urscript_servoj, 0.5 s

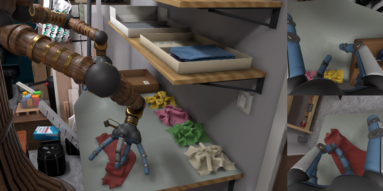R joints 41 78 -126 98 76 -105 7, 491 -383 833, -39 -63 -67, 35 57 -74, 0, tips 0 -8 179, 127 0 172, 0 12 177, -123 0 173. L joints 68 77 -107 133 69 -87 22, 479 261 944, 0 -1 -100, -71 71 0, 44, tips 0 31 179, 145 0 159, 0 -32 179, -146 0 157. Torso joints 400. Camera 379 -1275 1552, 21 89 -41, 98 -22 3
servoj([0.7214, 1.3613, -2.2040, 1.7152, 1.3276, -1.8262, 0.1260]) # right
rq_move(255) # right
set_thumb([0.000, -0.008, 0.179]) # right
set_index([0.127, 0.000, 0.172]) # right
set_middle([0.000, 0.012, 0.177]) # right
set_ring([-0.123, 0.000, 0.173]) # right
servoj([1.1858, 1.3402, -1.8621, 2.3156, 1.2039, -1.5140, 0.3866]) # left
rq_move(198) # left
set_thumb([0.000, 0.031, 0.179]) # left
set_index([0.145, 0.000, 0.159]) # left
set_middle([0.000, -0.032, 0.179]) # left
set_ring([-0.146, 0.000, 0.157]) # left
set_torso([0.400])

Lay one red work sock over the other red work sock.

servoj([0.7228, 1.3646, -2.2008, 1.7202, 1.3307, -1.8300, 0.1271]) # right
rq_move(205) # right
set_thumb([0.000, -0.028, 0.179]) # right
set_index([0.145, 0.000, 0.158]) # right
set_middle([0.000, 0.032, 0.179]) # right
set_ring([-0.146, 0.000, 0.158]) # right
servoj([1.1852, 1.3401, -1.8619, 2.3145, 1.2043, -1.5139, 0.3861]) # left
set_index([0.147, 0.000, 0.157]) # left
set_ring([-0.147, 0.000, 0.157]) # left
